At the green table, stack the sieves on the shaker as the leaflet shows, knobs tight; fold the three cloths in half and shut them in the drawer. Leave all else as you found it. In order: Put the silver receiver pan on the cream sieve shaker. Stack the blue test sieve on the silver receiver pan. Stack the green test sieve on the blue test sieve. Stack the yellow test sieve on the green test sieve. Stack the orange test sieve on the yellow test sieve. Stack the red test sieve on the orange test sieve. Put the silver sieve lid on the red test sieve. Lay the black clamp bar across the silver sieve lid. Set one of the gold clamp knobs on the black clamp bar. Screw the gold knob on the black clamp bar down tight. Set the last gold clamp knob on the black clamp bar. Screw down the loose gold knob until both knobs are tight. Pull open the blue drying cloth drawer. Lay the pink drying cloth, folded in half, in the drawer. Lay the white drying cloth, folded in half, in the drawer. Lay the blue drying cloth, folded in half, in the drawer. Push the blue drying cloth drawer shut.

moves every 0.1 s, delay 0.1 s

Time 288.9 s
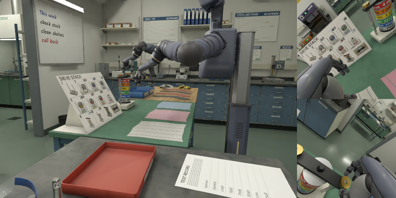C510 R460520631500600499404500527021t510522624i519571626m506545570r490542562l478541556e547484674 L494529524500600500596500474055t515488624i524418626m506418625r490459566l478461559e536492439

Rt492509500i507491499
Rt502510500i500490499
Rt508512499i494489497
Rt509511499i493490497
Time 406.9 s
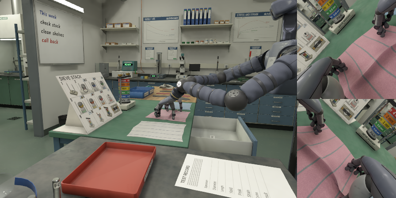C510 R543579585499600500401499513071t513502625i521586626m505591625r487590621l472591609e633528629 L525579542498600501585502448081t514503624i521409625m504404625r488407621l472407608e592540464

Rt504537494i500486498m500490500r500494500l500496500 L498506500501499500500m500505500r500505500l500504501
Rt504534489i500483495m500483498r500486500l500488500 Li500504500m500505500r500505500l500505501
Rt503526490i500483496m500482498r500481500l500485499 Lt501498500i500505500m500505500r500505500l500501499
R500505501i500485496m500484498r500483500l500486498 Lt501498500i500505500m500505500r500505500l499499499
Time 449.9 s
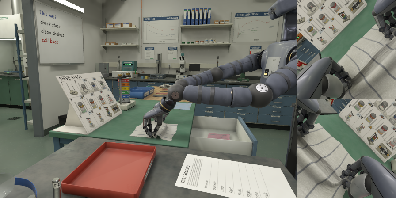C510 R516579513500600500400500504000t515545620i526553625m504556623r488551622l472554609e601518564 L504579468498600500590502456000t515457623i519444626m503448623r488451622l472449609e603530439

R500507502i495479491m501493498r500497500
Rt507523488i498477490m501492497l501497500 L500505499m501506497r500501500l500501500
Rt506524488m501492497
Rm501492497r500499500
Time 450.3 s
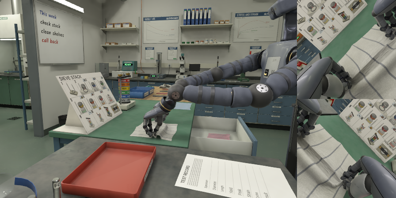C510 R516579512500600500400500503000t512544621i522553626m504555624r488548622l472550609e601518563 L504578468498600500590502456000t516456623i520444627m504447624r488452622l472450609e603530439

Rt507525487i497477489r500499500l500499500 Li499524489
Rt507526487m501491496
hold
hold
hold
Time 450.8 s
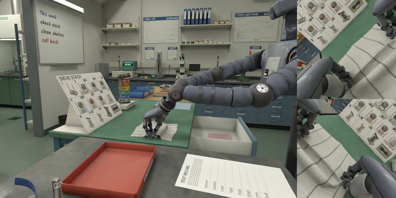C510 R516579513500600500400500504000t513544621i523553626m504555625r488547622l472549609e601518563 L504578468498600500590502456000t517456622i522444627m505447624r488452622l472451609e603530439

hold
hold
Lt503472485
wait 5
R500505502 L499504500
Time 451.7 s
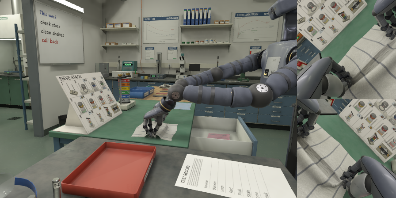C510 R516579513500600500400500504000t513544621i523553626m504555625r488547622l472549609e601518564 L504578468498600500590502456000t517455622i523444627m505446624r488452622l472451609e603530439

R500504502 L499502500
R500500501 L499498500
R500496501 L499494500
R500493501 L499491500
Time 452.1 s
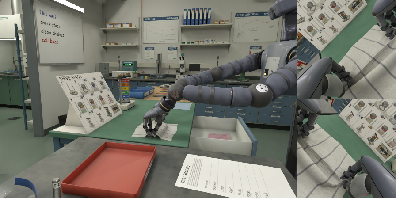C510 R516578513501600500400501504000t513544621i523553626m504555625r488547622l472549609e601517564 L504578468499600500590501456000t517454622i523444627m505446624r488452622l472451609e603530439

R501490501 L500489500
R500489501 L501489500
R500489501 L500489500
R500490501 L500490500
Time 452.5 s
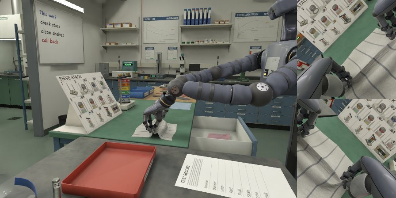C510 R516574513501600500400501504000t513544621i523553626m504555625r488547622l472549609e600516565 L504573468499600500590501456000t517454622i523444627m505446624r488452622l472451609e602529438

R500490501 L500490500
R500490500 L500490500
R500491500e498491503 L500490499
R500493500e497491501 L500493499
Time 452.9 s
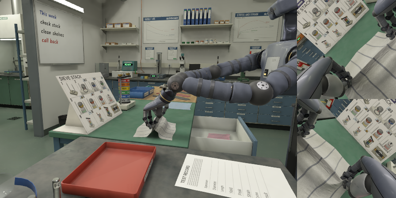C510 R516570513501600500400501504000t513544621i523553626m504555625r488547622l472549609e600514567 L504569468499600500590501456000t517454622i523444627m505446624r488452622l472451609e602527437

R500496501e498493502 L500496500
R500498501e499497501
hold
hold
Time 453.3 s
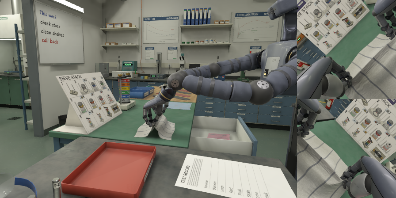C510 R515568513501600500400501504000t513544621i523553626m504555625r488547622l472549609e599511567 L504567468499600500590501456000t517454622i523444627m505446624r488452622l472451609e602527437

hold
L500499500
R500498500 L500498500
R500495500 L500495500
R501493501 L500493500
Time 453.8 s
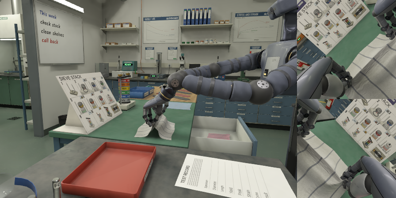C510 R515567513501600500400501504000t513544621i523553626m504555625r488547622l472549609e599511567 L504567468499600500590501456000t517454622i523444627m505446624r488452622l472451609e602526437

R501491501 L500490500
R500488500 L500488500
R500485500 L500486499
R500484500 L500484499
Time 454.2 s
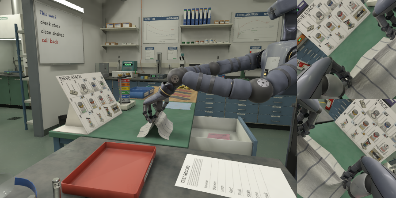C510 R515563513501600500400501504000t513544621i523553626m504555625r488547622l472549609e598509568 L504562468499600500590501456000t517454622i523444627m505446624r488452622l472451609e601525437

R500482500 L501482500
R501479501 L501480501
R502477502 L502478501
R505478503e497485510 L504477502
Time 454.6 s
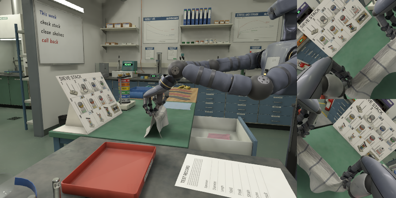C510 R516554513501600500400501504000t513544621i523553626m504555625r488547622l472549609e598506569 L504554468499600500590501456000t517454622i523444627m505446624r488452622l472451609e600522436

R509480506e497485517 L509480505
R514482509 L513482508500501499500
R518486511500501500500 L517486511
R521489514 L520488513500501499500
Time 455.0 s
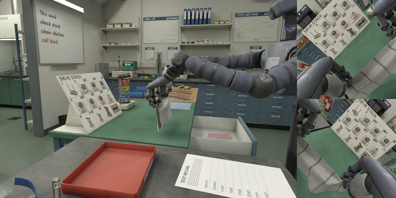C510 R520546516501600500400501504000t513544621i523553626m504555625r488547622l472549609e596500577 L509545471500600500590500456000t517454622i523444627m505446624r488452622l472451609e601520434

R522491515500501500500 L522492514
R522493516 L522495516500501500500
R522496517 L522497517
R522498518 L522498517e506504493
